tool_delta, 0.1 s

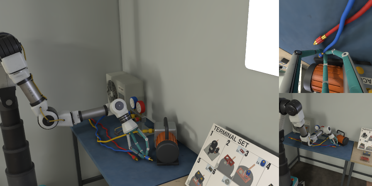R -3 797 1381, 45 84 -29, 62 -7 78, 4, tips 0 -18 198, 4 1 199, -3 1 199. Base. Camera 815, -1 31 95, 100 4 0

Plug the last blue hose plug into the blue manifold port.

R490503475498500496551t500530487i458477472m541477473 B500500500
